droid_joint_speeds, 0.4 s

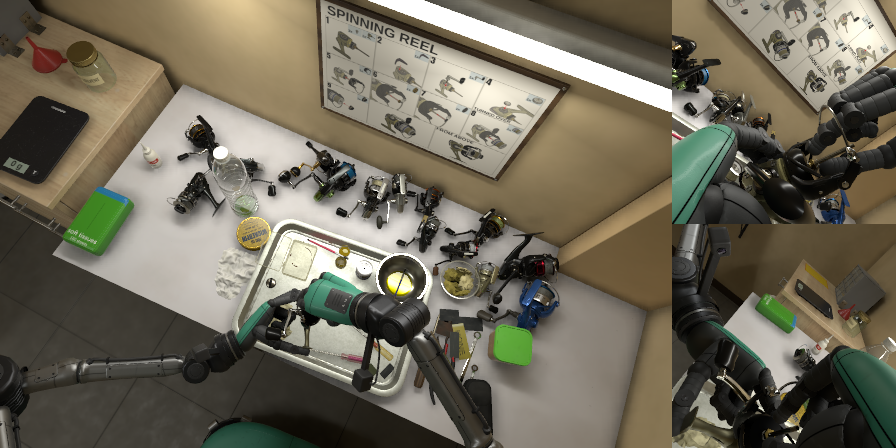R joints 92 38 -74 92 115 -59 -39, 522 9 222, 1 25 -97, 7 97 25, 5, tips 15 32 124, 16 61 126, 7 43 74, -10 40 65, -21 39 59. L joints 65 61 -87 123 127 26 24, 497 15 173, 20 -98 -5, -98 -20 -1, 81, tips 15 2 125, 23 -93 125, 6 -95 125, -10 -43 55, -22 -42 51. Torso joints 199. Base. Camera 399 -78 1039, 34 12 -93, 35 -94 0

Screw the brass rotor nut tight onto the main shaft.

[-0.08, -0.12, 0.09, -0.20, 0.13, -0.23, -0.48, 0.96, 0.000, 0.006, 0.000, 0.000, -0.006, 0.000, 0.000, 0.000, 0.000, 0.000, 0.000, 0.000, 0.000, 0.000, 0.000, 0.00, 0.00, 0.00, 0.00, 0.00, 0.00, 0.00, 0.31, 0.000, 0.000, 0.000, 0.000, 0.000, 0.000, 0.000, 0.000, 0.000, 0.000, 0.000, 0.000, 0.000, 0.000, 0.000, 0.000, 0.000, 0.000, 0.000]
